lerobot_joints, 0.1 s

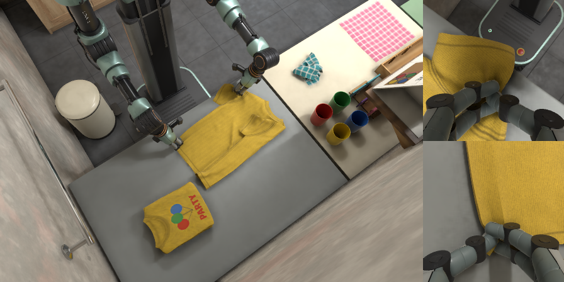R joints -8 1 93 18 -78 -5, 401 -178 17, 14 28 -95, 99 2 15, 0, tips 0 -3 141, 12 -1 142, -12 6 144. L joints -3 -2 88 16 -96 -57, 345 154 18, -20 -31 -93, -56 81 -15, 0, tips 0 1 141, 12 -2 143, -12 -2 143. Torso joints 848. Base. Camera 813 -303 1197, -27 19 -94, 56 83 1
{"right_j1.pos": -7.5, "right_j2.pos": 1.1, "right_j3.pos": 92.8, "right_j4.pos": 18.0, "right_j5.pos": -77.6, "right_j6.pos": -4.9, "right_grip.pos": 0, "right_thumb_x.pos": 0.0, "right_thumb_y.pos": -3.4, "right_thumb_z.pos": 141.2, "right_index_x.pos": 11.5, "right_index_y.pos": -0.9, "right_index_z.pos": 142.0, "right_middle_x.pos": -11.5, "right_middle_y.pos": 6.3, "right_middle_z.pos": 144.0, "left_j1.pos": -3.5, "left_j2.pos": -1.8, "left_j3.pos": 88.0, "left_j4.pos": 16.3, "left_j5.pos": -96.2, "left_j6.pos": -56.7, "left_grip.pos": 0, "left_thumb_x.pos": 0.0, "left_thumb_y.pos": 0.6, "left_thumb_z.pos": 140.5, "left_index_x.pos": 11.5, "left_index_y.pos": -2.1, "left_index_z.pos": 143.4, "left_middle_x.pos": -11.5, "left_middle_y.pos": -1.6, "left_middle_z.pos": 143.2, "t1.pos": 848.1, "forward.pos": 0.0, "left.pos": 0.0, "turn_left.pos": 0.0}

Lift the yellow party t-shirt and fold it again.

{"right_j1.pos": -7.4, "right_j2.pos": 1.2, "right_j3.pos": 93.0, "right_j4.pos": 18.1, "right_j5.pos": -78.1, "right_j6.pos": -4.8, "right_grip.pos": 0, "right_thumb_x.pos": 0.0, "right_thumb_y.pos": 10.9, "right_thumb_z.pos": 133.2, "right_index_x.pos": 11.5, "right_index_y.pos": -8.2, "right_index_z.pos": 138.2, "right_middle_x.pos": -11.5, "right_middle_y.pos": -8.0, "right_middle_z.pos": 137.8, "left_j1.pos": -3.4, "left_j2.pos": -1.9, "left_j3.pos": 88.2, "left_j4.pos": 16.3, "left_j5.pos": -96.7, "left_j6.pos": -56.5, "left_grip.pos": 0, "left_thumb_x.pos": 0.0, "left_thumb_y.pos": -12.1, "left_thumb_z.pos": 133.2, "left_index_x.pos": 11.5, "left_index_y.pos": 9.7, "left_index_z.pos": 137.3, "left_middle_x.pos": -11.5, "left_middle_y.pos": 9.9, "left_middle_z.pos": 137.8, "t1.pos": 847.7, "forward.pos": 0.0, "left.pos": 0.0, "turn_left.pos": 0.0}
